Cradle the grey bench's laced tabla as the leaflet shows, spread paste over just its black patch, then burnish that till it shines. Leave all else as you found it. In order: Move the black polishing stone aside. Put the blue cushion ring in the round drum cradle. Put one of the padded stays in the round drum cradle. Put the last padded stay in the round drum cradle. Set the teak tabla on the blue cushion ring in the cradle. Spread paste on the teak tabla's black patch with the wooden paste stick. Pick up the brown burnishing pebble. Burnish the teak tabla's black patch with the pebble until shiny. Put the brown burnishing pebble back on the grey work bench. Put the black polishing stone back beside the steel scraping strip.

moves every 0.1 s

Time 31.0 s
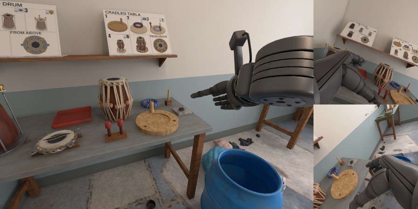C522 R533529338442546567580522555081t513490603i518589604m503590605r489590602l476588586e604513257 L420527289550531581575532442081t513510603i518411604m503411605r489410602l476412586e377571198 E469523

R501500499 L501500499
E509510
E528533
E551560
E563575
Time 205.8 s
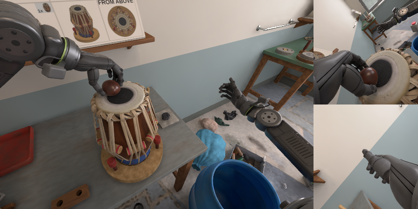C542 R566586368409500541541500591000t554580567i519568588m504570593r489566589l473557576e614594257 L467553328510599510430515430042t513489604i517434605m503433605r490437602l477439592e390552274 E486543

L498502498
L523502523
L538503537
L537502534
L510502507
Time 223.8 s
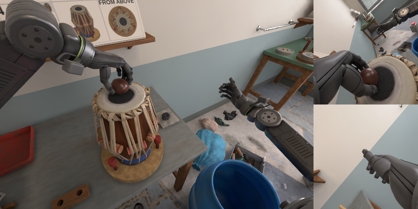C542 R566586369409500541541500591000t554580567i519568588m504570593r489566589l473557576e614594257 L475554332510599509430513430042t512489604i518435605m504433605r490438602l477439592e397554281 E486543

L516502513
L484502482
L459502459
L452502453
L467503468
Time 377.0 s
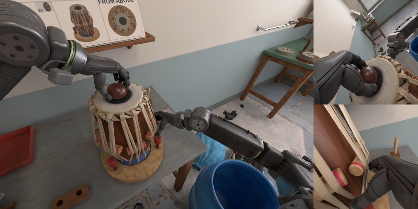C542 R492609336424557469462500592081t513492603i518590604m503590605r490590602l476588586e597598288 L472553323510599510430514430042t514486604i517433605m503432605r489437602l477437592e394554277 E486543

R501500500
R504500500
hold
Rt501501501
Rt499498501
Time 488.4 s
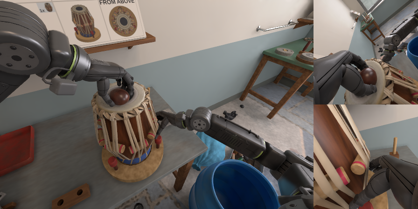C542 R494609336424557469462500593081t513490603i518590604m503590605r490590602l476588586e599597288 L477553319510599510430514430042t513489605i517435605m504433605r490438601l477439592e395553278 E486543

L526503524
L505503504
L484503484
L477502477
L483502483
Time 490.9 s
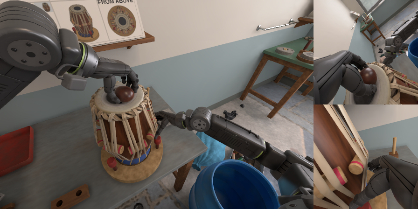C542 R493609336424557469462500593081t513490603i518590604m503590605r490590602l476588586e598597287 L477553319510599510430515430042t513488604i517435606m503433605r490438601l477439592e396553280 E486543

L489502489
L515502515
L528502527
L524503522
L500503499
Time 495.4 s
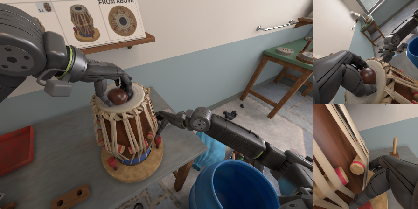C542 R494609336424557469462500593081t513490603i518590604m503590605r490590602l476588586e598597288 L474554317511599511430515430041t513488604i518436606m503433605r490437602l477439592e394554277 E486543

L518502517
L534503533
L532503530
L505502503
L479502478
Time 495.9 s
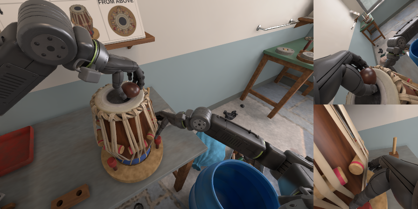C542 R493610336424557469462500593081t513490603i518590604m503590605r490590602l476588586e598597287 L481554324510599510430514430041t513488604i518436606m503433605r490437602l477439592e400553283 E486543

L467502467
L472502473
L498502499
L523502522
L531503530
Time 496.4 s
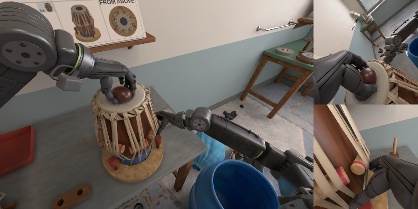C542 R494609336424557469462500593081t513490603i518590604m503590605r490590602l476588586e599598288 L479554322511599510430514430041t513488604i518436606m503433605r490437602l477439592e396554279 E486543

L523503521
L497503496
L475502475
L470502470
hold
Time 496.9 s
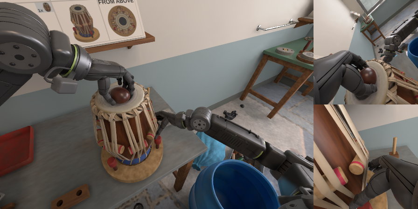C542 R494609336424557469462500593081t513490603i518590604m503590605r490590602l476588586e598597288 L475554318511599510430515430041t513488604i518435606m503433605r490437602l477439592e395554278 E486543

L505502505
L526502526
L529503528
L517503515
L491502490
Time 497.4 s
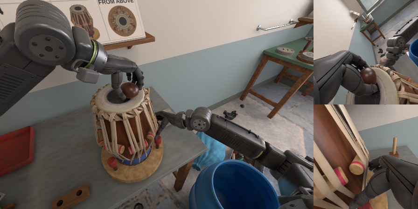C542 R493609336424557469462500593081t513490603i518590604m503590605r490590602l476588586e598597287 L481554325510599509430514430041t514488604i518436606m503433605r490437602l477439592e400553283 E486543

L471502472
L471502472i498519495r500504500
L485502485
L511502510
L528502527i499519495r501505499
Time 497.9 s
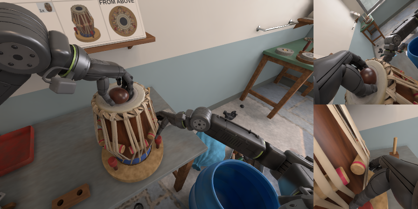C542 R494609336424557469462500593081t513490603i518590604m503590605r490590602l476588586e599597288 L477554320511599510430515430041t514488604i517436605m503434605r490438602l477439592e395554278 E486543

L523503522
L507503505
L496503494
L494503494
hold
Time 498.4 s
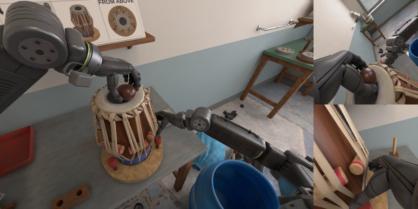C542 R493609336424557469462500593081t513490603i518590604m503590605r490590602l476588586e598597288 L480554323511599510430515430041t514488605i517435605m503433605r490438602l477439592e398554281 E486543

hold
Lt500467490m501511498
hold
L498501498e497495498
L498500499t499475494i499514497m501509498r500503500e497492497
Lt500491499i500505499m500503499r500501500e497492497
L499500498t500501500i500499500m500499500r500499500l500499500
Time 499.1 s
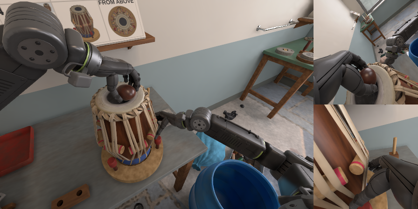C542 R493610336424557469462500593081t513490603i518590604m503590605r490590602l476588586e598598287 L479554323510599510430514430042t514488604i517435605m503433605r490437602l477439592e397552280 E486543

L499500498t500502500i500499500m500499500l500498500
Lt500502500i500499500m500499500r500498500l500497500
Lt500502500i500498500m500498500r500498500l500497500
Lt500506500i500495500m500495500r500493500l500493500
Lt499506500i500492500m500493500r500491500l500491500
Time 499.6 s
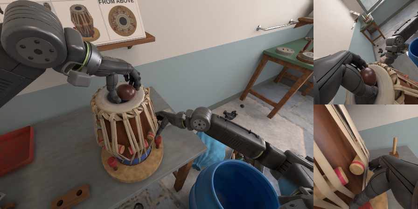C542 R494609336424557469462500593081t513490603i518590604m503590605r490590602l476588586e598597287 L479554323510599510430514430052t514494605i517430605m503428605r490432602l477433592e397551280 E486543

Lt499504500i500495500m500495500
Lt499500500i500498500m500499500
Lm500502500
Ll500499500
hold
Ll500499500
Ll500498500
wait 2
L499498501
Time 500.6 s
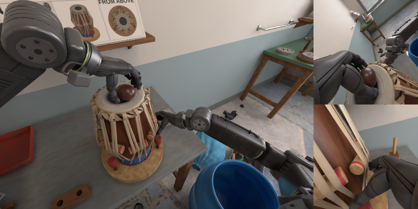C542 R494609336424557469462500593081t513490603i518590604m503590605r490590602l476588586e598597287 L479554323510599510430514430056t513495605i517426605m503427605r490426602l477425592e397551280 E486543

L498497502500500501500e499494499
Le498492498
hold
hold
hold
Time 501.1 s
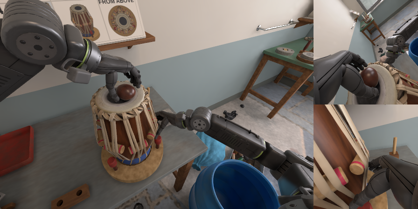C542 R494609336424557469462500593081t513490603i518590604m503590605r490590602l476588586e598597287 L479553323509599509430513430056t513495605i517426605m503427605r490426602l477425592e397549280 E486543

hold
Lt500495500i500505500m500505500r500505500l500504500
Ll500504500
Li500505500m500505500r500505500l500503500
Lt500501500i501505500m500505500r500505500l499500499
Lt500501500i501505500m500505500r500505500l499498498
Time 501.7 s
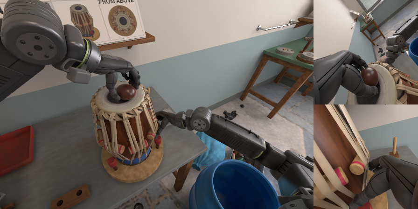C542 R494609336424557469462500593081t513490603i518590604m503590605r490590602l476588586e598597287 L479553323509599509430513430047t513492605i518433605m503433605r490433602l478432593e397549280 E486543

Li500505500m500502500r500505500l499496498
Lt500493500i500502500r500504500l499493498
Lt501479498i499507499m501504499l499498499
Lt502468493i500513497m501508498l500501500
Lt502467491i499516496m501509497l500502501
Lt502467491i499520496m500513497r500502500l500502500
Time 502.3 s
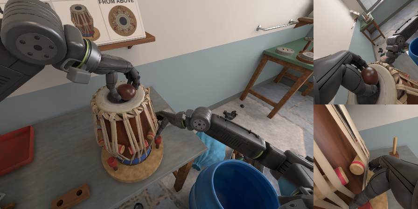C542 R494609336424557469462500593081t513490603i518590604m503590605r490590602l476588586e598597287 L479553323509599509430513430043t513489605i518434605m503433605r490438602l477429592e397549280 E486543

Lr500503500l500501500
Li499521496m500515497l500499500
Lr500504499l500501500
Lt502468490m501513496r500504499l500501500
Ll501500500
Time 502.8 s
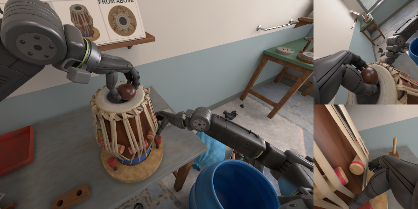C542 R494609336424557469462500593081t513490603i518590604m503590605r490590602l476588586e598597287 L479553323510599510430513430042t513488605i517434605m502434605r489440602l477430592e397549280 E486543

L499501499t502467490l500499500
L499501499500499499500
L499502499
hold
L491502490
L475502474
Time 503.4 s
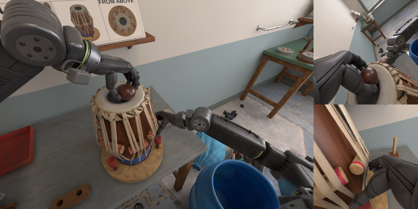C542 R493609336424557469462500593081t513490603i518590604m503590605r490590602l476588586e598597287 L478553323510599510430514430042t514488605i517434605m503433605r489440602l477429592e396549279 E486543

L474502473
L489502489t501468491i500521495
L514502513
L535502534
L533502531500500501500
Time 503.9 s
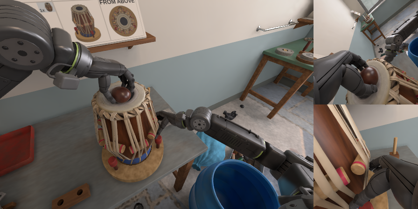C542 R494609336424557469462500593081t513490603i518590604m503590605r490590602l476588586e599597288 L478553322511599510430514430042t513489605i518435605m503434605r489440602l477429592e396550279 E486543

L512503510
L485502484
L464502464
L466502467
L487502488
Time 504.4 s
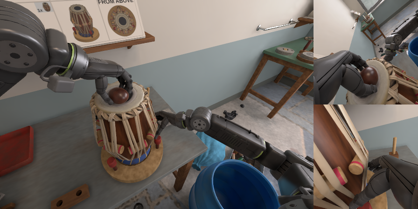C542 R493609336424557469462500593081t513490603i518590604m503590605r490590602l476588586e598597288 L473553318510599511430515430042t513489605i518435605m503434605r489440602l477429592e391551275 E486543

L515502514
L536502535
L533502531t501466490i499519496m501512498
L513503510
L486502485
